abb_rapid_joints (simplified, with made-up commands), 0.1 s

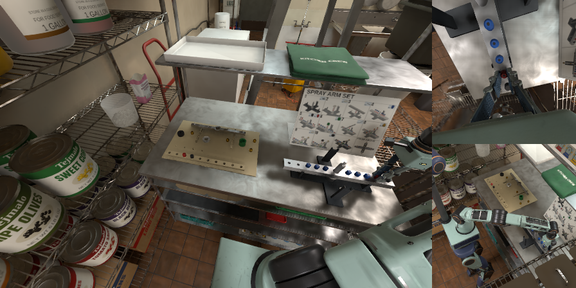R joints 61 57 35 67 -32 66 -116, 490 -428 97, 0 0 -100, 100 0 0, 18. Torso joints 424. Base. Camera -4 154 678, 65 16 -75, 24 -97 0
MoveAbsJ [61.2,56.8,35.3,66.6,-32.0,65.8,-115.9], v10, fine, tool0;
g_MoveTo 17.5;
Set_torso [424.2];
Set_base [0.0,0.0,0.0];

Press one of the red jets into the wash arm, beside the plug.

MoveAbsJ [61.0,57.8,34.9,66.4,-32.2,65.1,-115.8], v40, fine, tool0;
g_MoveTo 0.0;
